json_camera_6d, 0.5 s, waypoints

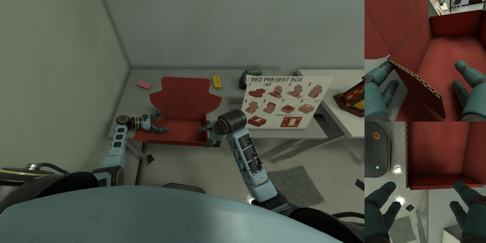R 136 68 602, -11 31 94, 0 -95 31, 88, tips 19 -53 132, 19 52 133, -19 50 132, -19 -50 132. L -105 1 725, 94 -4 35, 18 91 -37, 90, tips 19 53 131, 19 -53 131, -19 -53 131, -19 54 131. Base. Head 8 58. Camera 1432, 0 -53 -85
{"right": {"position": [0.136, 0.068, 0.602], "rotation": [-0.994, -0.036, -0.100, 0.003, -0.950, 0.313], "gripper": 0.088, "thumb": [0.019, -0.053, 0.132], "index": [0.019, 0.052, 0.133], "middle": [-0.019, 0.050, 0.132], "ring": [-0.019, -0.050, 0.132]}, "left": {"position": [-0.105, 0.001, 0.725], "rotation": [0.304, -0.409, -0.861, 0.180, 0.912, -0.369], "gripper": 0.090, "thumb": [0.019, 0.053, 0.131], "index": [0.019, -0.053, 0.131], "middle": [-0.019, -0.053, 0.131], "ring": [-0.019, 0.054, 0.131]}, "base": [0.000, 0.000, 0.000], "head": [0.141, 1.010]}

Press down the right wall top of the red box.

{"right": {"position": [0.142, 0.014, 0.622], "rotation": [-0.998, -0.055, 0.001, 0.048, -0.865, 0.499], "gripper": 0.076, "thumb": [0.019, -0.048, 0.131], "index": [0.019, 0.050, 0.131], "middle": [-0.019, 0.048, 0.132], "ring": [-0.019, -0.048, 0.132]}, "left": {"position": [-0.106, 0.006, 0.733], "rotation": [0.325, -0.368, -0.871, 0.175, 0.929, -0.327], "gripper": 0.075, "thumb": [0.019, 0.052, 0.131], "index": [0.019, -0.045, 0.133], "middle": [-0.019, -0.052, 0.131], "ring": [-0.019, 0.046, 0.132]}, "base": [0.000, 0.000, 0.000], "head": [0.141, 1.010]}
